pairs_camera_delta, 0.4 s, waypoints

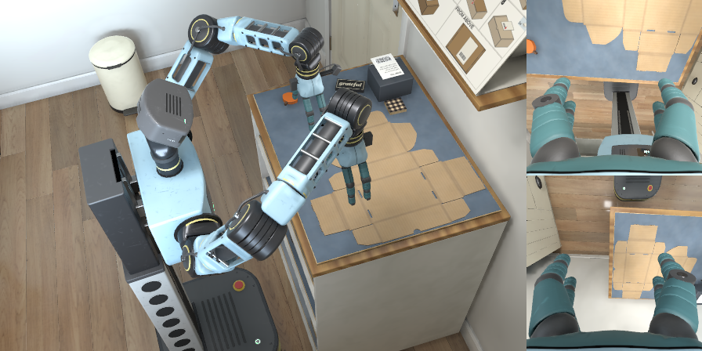R 195 0 1307, 10 61 79, -31 -73 61, 112, tips 19 -66 131, 19 66 131, -19 66 131, -19 -66 131. L 127 -183 1560, 10 61 79, 31 73 -61, 112, tips 19 66 131, 19 -66 131, -19 -66 131, -19 66 131. Base. Camera 1422, -10 -61 -78

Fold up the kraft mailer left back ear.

R: position x=+8 y=-3 z=+5 rotation rx=-0.2 ry=-0.1 rz=+0.1 | L: position x=+8 y=-2 z=+6 rotation rx=-0.1 ry=-0.2 rz=+0.1 | base forward=+64 left=+18 turn_left=-2.8
